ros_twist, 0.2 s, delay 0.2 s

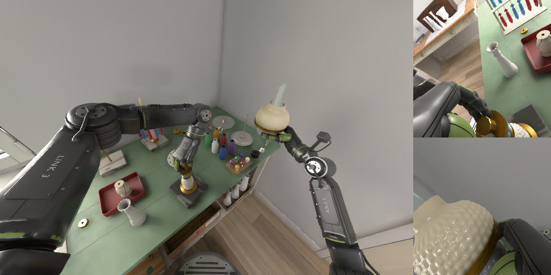R 563 -253 291, 56 82 -11, 83 -56 0, 72, tips 15 5 124, 24 91 126, 6 93 125, -10 43 56, -22 41 51. L 438 93 204, -1 -1 -100, 82 -57 -1, 21, tips 15 -28 124, 24 -64 125, 7 -65 126, -10 -43 56, -22 -42 51. Base. Head 1 43. Camera 108 0 667, 73 1 -68, 1 -100 0

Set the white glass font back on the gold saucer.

right_twist: {linear: {x: -0.001, y: -0.002, z: 0.000}, angular: {x: 0.00, y: 0.00, z: 0.00}}
right_gripper: {position: 0.057}
right_thumb: {thumb_x: 0.000, thumb_y: 0.000, thumb_z: 0.000}
right_index: {index_x: 0.000, index_y: 0.000, index_z: 0.000}
right_middle: {middle_x: 0.000, middle_y: 0.000, middle_z: 0.000}
right_ring: {ring_x: 0.000, ring_y: 0.000, ring_z: 0.000}
right_little: {little_x: 0.000, little_y: 0.000, little_z: 0.000}
left_twist: {linear: {x: 0.002, y: -0.003, z: 0.001}, angular: {x: 0.04, y: 0.01, z: 1.54}}
left_gripper: {position: 0.035}
left_thumb: {thumb_x: 0.000, thumb_y: 0.022, thumb_z: 0.000}
left_index: {index_x: 0.001, index_y: -0.035, index_z: -0.004}
left_middle: {middle_x: 0.000, middle_y: -0.025, middle_z: -0.004}
left_ring: {ring_x: 0.000, ring_y: 0.011, ring_z: 0.016}
left_little: {little_x: 0.001, little_y: 0.006, little_z: 0.012}
cmd_vel: {linear: {x: 0.000, y: 0.000}, angular: {z: 0.00}}
head: {pan: 0.00, tilt: 0.00}
